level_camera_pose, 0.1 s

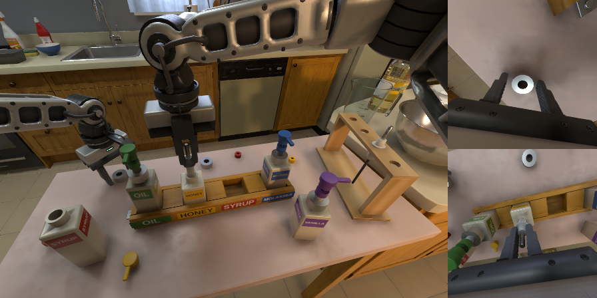R -73 261 285, 0 100 0, 97 0 22, 15. L -305 406 370, 0 100 0, -55 0 -83, 54. Base. Camera 425, 0 64 77, 100 0 0
R482565321500600500597500522015 L424602342500600500445500417054 B500500500

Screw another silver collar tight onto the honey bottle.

R482570321500600500597500522011 L424602342500600500445500417031
